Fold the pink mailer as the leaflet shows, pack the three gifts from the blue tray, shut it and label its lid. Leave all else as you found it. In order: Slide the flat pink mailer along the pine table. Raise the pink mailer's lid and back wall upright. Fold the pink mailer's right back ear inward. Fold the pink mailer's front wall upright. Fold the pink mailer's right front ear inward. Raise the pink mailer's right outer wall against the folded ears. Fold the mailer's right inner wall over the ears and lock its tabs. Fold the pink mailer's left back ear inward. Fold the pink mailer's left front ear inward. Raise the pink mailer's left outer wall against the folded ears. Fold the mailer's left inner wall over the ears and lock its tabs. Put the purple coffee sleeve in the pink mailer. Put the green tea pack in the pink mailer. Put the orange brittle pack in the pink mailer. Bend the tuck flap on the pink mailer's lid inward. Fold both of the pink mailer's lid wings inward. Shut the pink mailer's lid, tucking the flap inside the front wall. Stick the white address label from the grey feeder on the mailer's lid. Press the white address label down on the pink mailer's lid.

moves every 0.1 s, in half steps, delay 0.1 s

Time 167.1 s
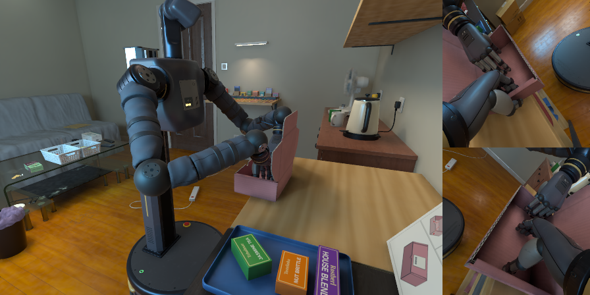C518 R537596441502600501547498588089t515494624i521599625m504599625r488599622l472599605e458562383 L554593475510599514547483587004t517463623i522445623m505443622r488443620l473439609e537568556

R500520496 L502514497
R516520488503498502500 L509514491503498504500
R533520477502496501500m500498501 L520514484501496503500
R557520463502492501500t501509502 L536514477500492500500
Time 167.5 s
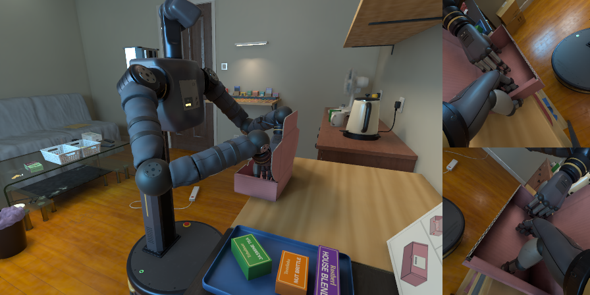C518 R538596441502600501546498589089t521494624i521599625m505599625r488599622l472599605e459562383 L555593475508599515546483587004t517463623i522444623m505443622r488443620l473439609e537568555

R574520454502490501500t496509502 L546516471502488501500
R569520458502490501500t492509501 L544516474502490501500
R553522468503492499500t491508501 L533516482502492501500t501478490i498509496m500503499l500501500
R530522480t489507500m498499500 L521516491t500492498i499503499m500501500r500501500
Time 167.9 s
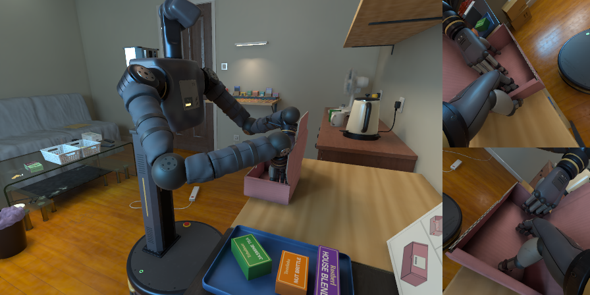C518 R551596434501600501541498591087t525496625i521599625m505598626r488599622l472599605e469559385 L562593470507599515540483590004t517463623i522444623m505443623r488442620l473439609e540567550

Rt487507501 Lt500501500i500499500m500499500r500499500l500499500
Rt487506500m499500500 Lt500502500i501498500m500498500r500498500l500497500
Rt488505500 Lt500503500i501497500m500497500r500496500l500495500
Lt500504500i501496500m500496500r500496500l500495500
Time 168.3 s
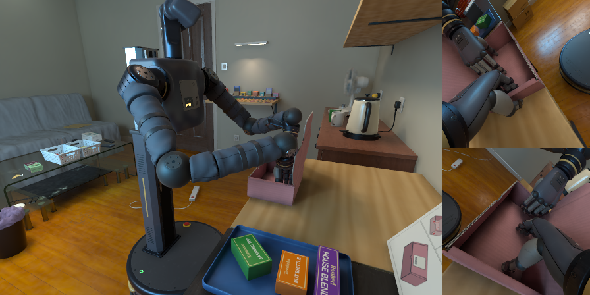C518 R553596433501600501540499592085t517498625i521599625m504598625r488599622l472599605e472558386 L563594469507599516539483590009t516465623i522442624m505440623r488440620l473438609e540566549

Rt491504500 Lt500508501i500492501m500491501r500493501l500492500
Rt493503500 Lt499507501i499490502m500492502r500494501
Rt495503500 Lt499506501i499494501m499496502
Rt498503500m499501500 Lr500498500
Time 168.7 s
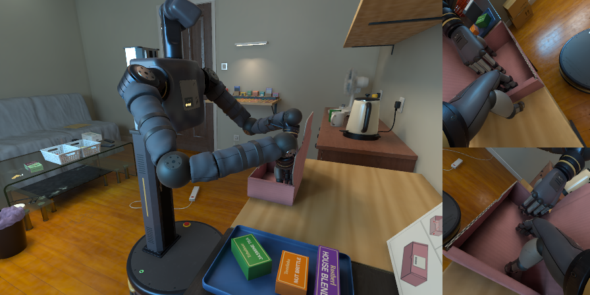C518 R553596433502600501540498592085t510498624i521599625m504598625r488599622l472599605e472558386 L564594470507598516539483590026t516472624i522432625m505432624r488433621l473430609e540567549

Rt500503501
Rt502503501 Lr500499500
R501516494t503503501m499502501
R501492494t504502501
R500460496t505501501 L502496497
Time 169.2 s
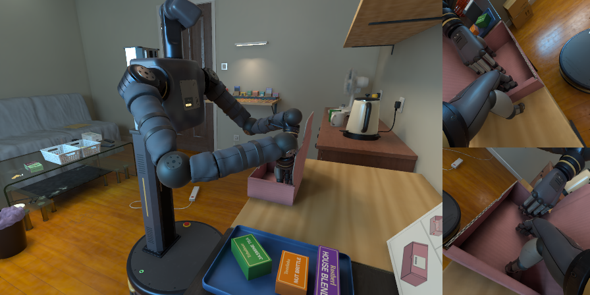C518 R553596432502600501539499592085t509498625i521599625m504599625r488599622l472599605e472558386 L564595470507598516539483590028t515475624i521431625m504432625r488431621l473429609e540567549

R491414504502506501500t505499500 L501468498497500501500
R473390512499514502500t503500499i500494500m501497499r500497500l500499501 L499436502492500502500
R454400518497522501500t501508499i500487500m501490499r500489500l500492503 L500408504485498506500
R439426514499526502500t500509499i500487500m501489499l500491504 L502400508483500506500
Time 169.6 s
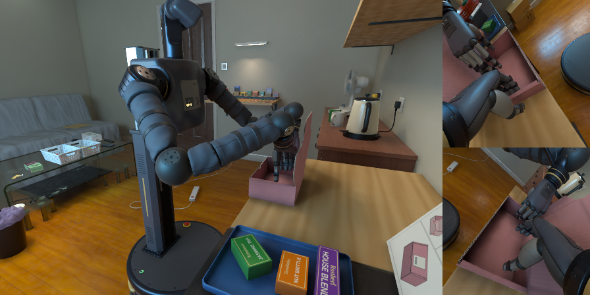C518 R550578433501600501546499589081t515500625i521595625m504598625r488597622l472598606e472553382 L564585469505599512539487591028t515475624i521431625m504432625r488431621l473429609e542565549

R411452491503532499500t500511500i500487500m500488500r500490499l500488502 L511422522483498506500
R384470465506536497500t500510500i500494500m500488500r500489500l500490500 L517454544483498506500e494500536
R374482443507540495500t500504500i500495500m500495500r500495500l500496500 L523472573480496503500
R384488428507544495500t500503500m500495500r500495500l500498500 L532478598478492502500
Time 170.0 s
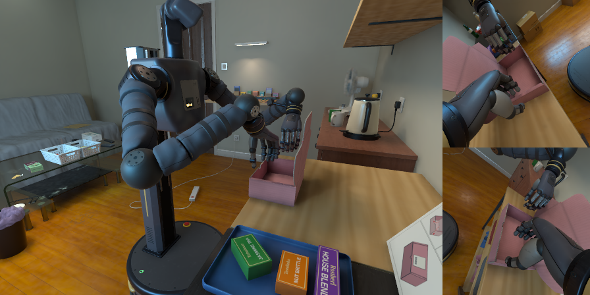C518 R530568430503600502566496575053t515513624i521581625m504582625r488582622l473582609e455551373 L566571475501600498538501592028t515475624i521431625m504432625r488431621l473429609e544562553

R419496416503548499500m500499500r500497500 L541486619479490500500
R455500404500552504500t500511499i500494500m500497500 L545492624479490500500
R484502390498558508500t500503500i500498500m500499500 L534498590485494498500
R500502376497562510500t500510499i500494500m500496500 L519500547494496499500
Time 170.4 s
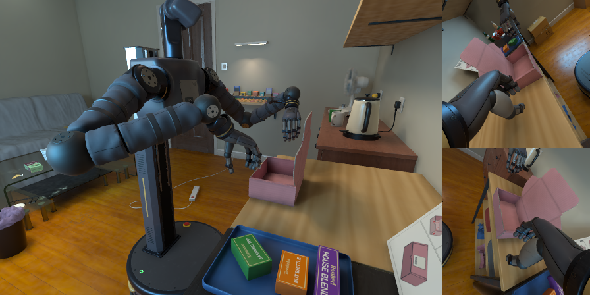C518 R515567411505600503589495546044t515519624i521576625m504579625r488579622l473581609e423539365 L575567499502598482532516594028t515475624i521431625m504432625r488431621l473429609e536562573

R516502369498560508500t500496500i500503500m500499500 L507502516
R527502371497558505500i500503500 L501502503500500500500
R539504377498552503500
R549508383499546502500
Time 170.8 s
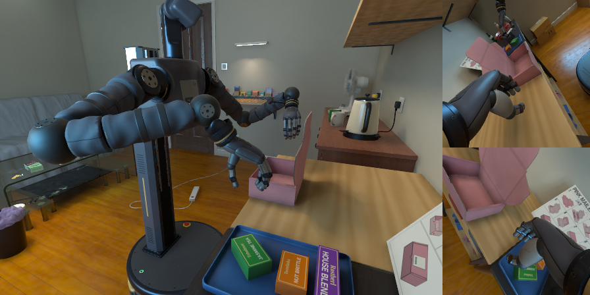C518 R518567383500600500600500503045t515517624i521577625m504578625r488579622l473581609e417531364 L576567503503598481531518593028t515475624i521431625m504432625r488431621l473429609e533562578

R561514383497542501500
R571518382497538501500
R582520386498532499500
R592522393498528499500
